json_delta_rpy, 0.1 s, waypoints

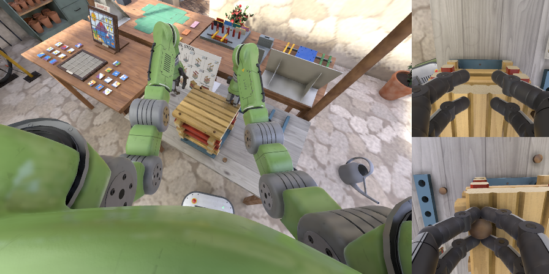R 618 -24 306, 0 0 -100, -94 33 0, 0, tips 19 -6 148, 18 8 147, -18 8 148, -18 -8 147. L 614 268 343, 0 1 -100, 94 -34 0, 24, tips 19 20 147, 18 -20 147, -18 -20 146, -18 21 147. Base. Camera 96 14 914, 43 9 -90, 20 -98 0

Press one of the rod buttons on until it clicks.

{"right": {"position": {"x": 0.0, "y": 0.0, "z": 2.0}, "rotation": {"roll": 0.1, "pitch": 0.2, "yaw": -0.1}, "thumb": {"thumb_x": 0.0, "thumb_y": 8.0, "thumb_z": -4.0}, "index": {"index_x": 0.0, "index_y": -8.2, "index_z": -3.9}, "middle": {"middle_x": 0.0, "middle_y": -11.0, "middle_z": -5.0}, "ring": {"ring_x": 0.0, "ring_y": 8.3, "ring_z": -3.8}}, "left": {"position": {"x": 1.2, "y": 0.4, "z": 0.3}, "rotation": {"roll": -0.6, "pitch": 0.2, "yaw": 0.2}, "grip": 0.20, "thumb": {"thumb_x": 0.0, "thumb_y": 0.2, "thumb_z": 0.0}, "index": {"index_x": 0.0, "index_y": -0.4, "index_z": 0.2}, "middle": {"middle_x": 0.0, "middle_y": -0.4, "middle_z": 0.2}, "ring": {"ring_x": 0.0, "ring_y": 0.4, "ring_z": 0.3}}, "base": {"forward": 0.2, "left": 0.1, "turn_left": 0.0}}
